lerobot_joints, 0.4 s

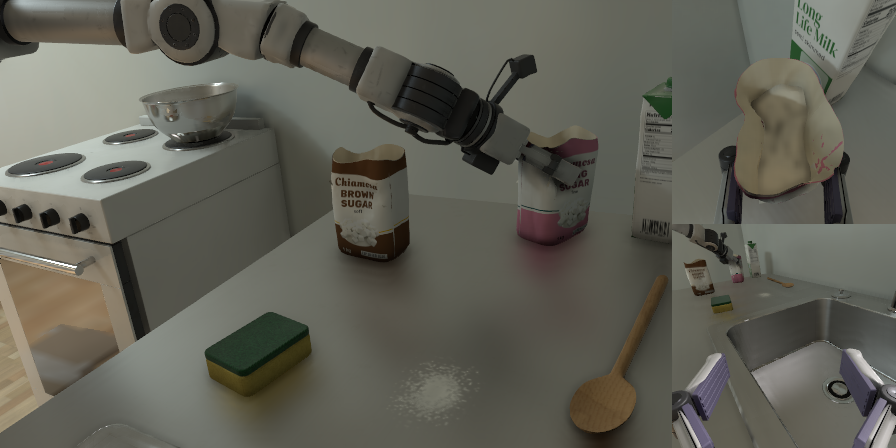R joints 103 39 79 79 -81 24, 613 -358 1008, 52 85 -7, 85 -53 -4, 96. L joints 91 15 27 113 28 83, 846 550 1007, 58 60 -56, 72 -70 0, 42. Torso joints 757. Camera 1024 -262 1272, -52 77 -37, 85 52 -11
{"right_j1.pos": 102.8, "right_j2.pos": 39.1, "right_j3.pos": 79.0, "right_j4.pos": 79.3, "right_j5.pos": -81.3, "right_j6.pos": 24.3, "right_grip.pos": 100, "left_j1.pos": 90.8, "left_j2.pos": 15.0, "left_j3.pos": 27.3, "left_j4.pos": 112.5, "left_j5.pos": 27.6, "left_j6.pos": 83.3, "left_grip.pos": 43, "t1.pos": 757.0}

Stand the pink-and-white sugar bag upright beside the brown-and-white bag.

{"right_j1.pos": 103.0, "right_j2.pos": 39.3, "right_j3.pos": 79.2, "right_j4.pos": 79.1, "right_j5.pos": -81.3, "right_j6.pos": 24.2, "right_grip.pos": 100, "left_j1.pos": 95.3, "left_j2.pos": 15.3, "left_j3.pos": 33.9, "left_j4.pos": 107.0, "left_j5.pos": 27.2, "left_j6.pos": 88.2, "left_grip.pos": 36, "t1.pos": 757.0}
